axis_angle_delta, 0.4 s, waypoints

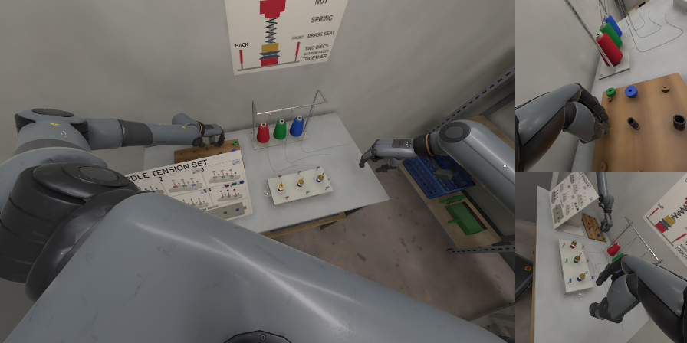R 531 -229 222, -1 0 -100, 15 99 -1, 21, tips 17 20 123, 26 72 125, 6 44 75, -13 40 67. L 529 399 45, 1 0 -100, -91 41 -1, 3, tips 17 -36 123, 24 -55 124, 6 -56 125, -13 -40 61. Base. Head 22 62. Camera 110 24 741, 44 17 -88, 37 -93 0

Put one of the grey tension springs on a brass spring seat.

right gripper: 2.1; thumb: 0.0 0.0 0.0; index: 0.0 0.0 0.0; middle: 0.0 0.0 0.0; ring: 0.0 0.0 0.0
left position: 0.0 0.0 1.6; rotation: -0.03 0.05 1.00 0.5; gripper: 0.0; thumb: 0.1 -0.7 -0.2; index: 0.0 0.2 -0.1; middle: 0.0 0.4 -0.2; ring: 0.0 0.0 -0.3
base: 0.0 0.0 0.0
